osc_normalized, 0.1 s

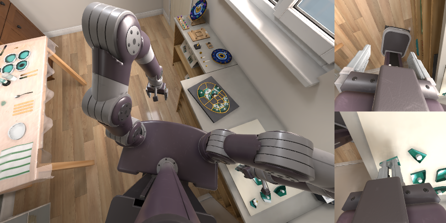R -2 -450 827, 0 0 -100, 50 -87 0, 12. L 325 126 965, 0 0 -100, 0 -100 0, 94. Base. Camera -6 8 1588, 36 6 -93, 17 -99 0

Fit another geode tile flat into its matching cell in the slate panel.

[0.126, 0.023, 0.027, -0.003, 0.002, -0.088, 1.00, 0.000, 0.000, 0.000, 0.000, 0.000, 0.000, -1.00, 0.000, 0.000, 0.000]
